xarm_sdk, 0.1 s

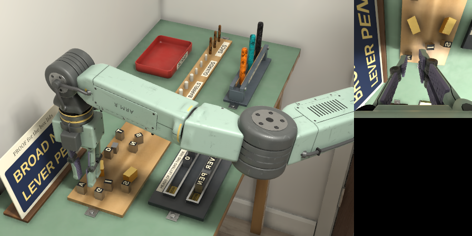R 845 1 869, -2 -1 -100, -93 38 1, 23. Base. Camera 753 871 1685, -9 -78 -62, -99 10 1
arm.set_servo_cartesian([845.0, 1.0, 868.5, 179.4, -0.8, -112.2])
arm.set_gripper_position(166)
base.move(0.0, 0.0, 0.0)

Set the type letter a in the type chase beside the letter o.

arm.set_servo_cartesian([859.1, 5.8, 864.4, 180.1, 0.1, -118.0])
base.move(-0.1, 0.0, 0.0)
